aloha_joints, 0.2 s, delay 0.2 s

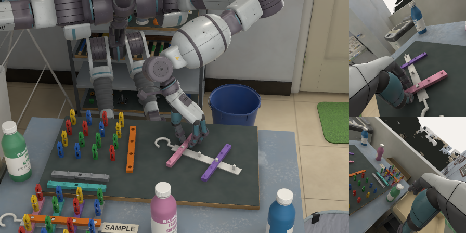R joints 153 82 -66 111 -87 103 -151, 550 -479 363, 0 0 -100, 100 0 0, 119, tips 21 -14 152, 30 130 154, 6 130 155. L joints 150 28 -113 108 74 -94 125, 763 83 42, 4 0 -100, -67 -74 -2, 13, tips 21 -41 153, 31 -73 155, 6 -75 154. Torso joints 281. Camera 2087 -288 1240, -76 19 -63, 25 97 -1
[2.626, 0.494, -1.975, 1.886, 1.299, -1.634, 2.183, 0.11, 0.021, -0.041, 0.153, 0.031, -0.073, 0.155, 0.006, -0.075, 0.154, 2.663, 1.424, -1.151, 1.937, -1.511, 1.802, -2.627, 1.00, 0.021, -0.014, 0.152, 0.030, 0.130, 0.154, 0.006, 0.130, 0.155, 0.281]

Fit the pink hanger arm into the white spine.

[2.620, 0.494, -1.977, 1.888, 1.293, -1.631, 2.187, 0.00, 0.025, -0.062, 0.147, 0.030, -0.058, 0.150, 0.006, -0.068, 0.151, 2.663, 1.424, -1.151, 1.937, -1.511, 1.802, -2.627, 1.00, 0.021, -0.014, 0.152, 0.030, 0.130, 0.154, 0.006, 0.130, 0.155, 0.281]
